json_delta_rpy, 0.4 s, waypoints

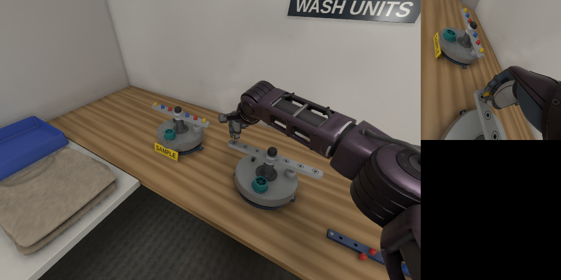R 563 221 174, 1 1 -100, 76 64 1, 6, tips 12 30 104, 19 49 105, 5 50 105, -8 36 47, -18 35 43. Base. Camera 125 44 538, 66 40 -63, 52 -85 0

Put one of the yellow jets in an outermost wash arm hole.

{"arm": {"position": {"x": -2.0, "y": 0.9, "z": -7.7}, "rotation": {"roll": 2.7, "pitch": -2.4, "yaw": -0.1}, "grip": 0.00, "thumb": {"thumb_x": 1.6, "thumb_y": 11.9, "thumb_z": -4.2}, "index": {"index_x": -0.9, "index_y": -7.0, "index_z": -3.0}, "middle": {"middle_x": -0.1, "middle_y": -6.2, "middle_z": -2.7}, "ring": {"ring_x": 0.5, "ring_y": -1.4, "ring_z": 1.2}, "little": {"little_x": 0.7, "little_y": -1.1, "little_z": 0.0}}, "base": {"forward": 0.5, "left": 0.0, "turn_left": 0.0}}
